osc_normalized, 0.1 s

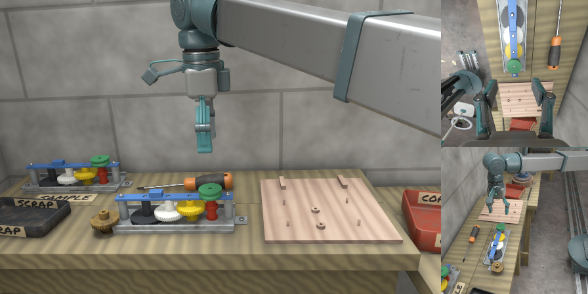R 724 517 165, 0 0 -100, 100 0 0, 66. Base. Camera 104 440 381, 93 8 -35, 7 -100 -5

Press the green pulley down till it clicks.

[0.000, 0.000, 0.000, 0.000, 0.000, 0.000, -0.37, 0.000, 0.000, 0.000]
